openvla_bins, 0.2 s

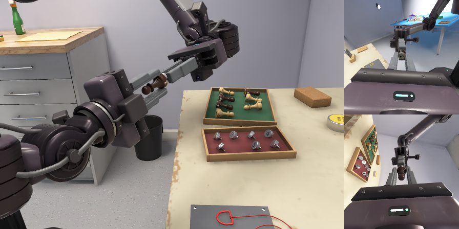R -29 -54 487, 57 -48 67, -32 -88 -36, 26. L -8 -70 506, -61 49 -62, -70 2 71, 19. Camera 350, -5 -90 -43

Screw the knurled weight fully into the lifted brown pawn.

128 128 128 128 128 128 0 128 128 128 128 128 128 72
